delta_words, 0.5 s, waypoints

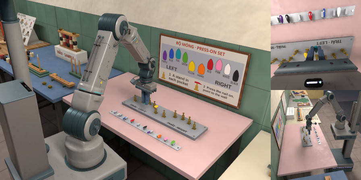R 58 679 1205, 0 100 -1, -71 1 70, 13. Base. Camera 1581, 0 45 89, 100 -1 0

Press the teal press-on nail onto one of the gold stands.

R right 28 down 1 away 86 tipaway 1 ccw 1 close 13 B500500500
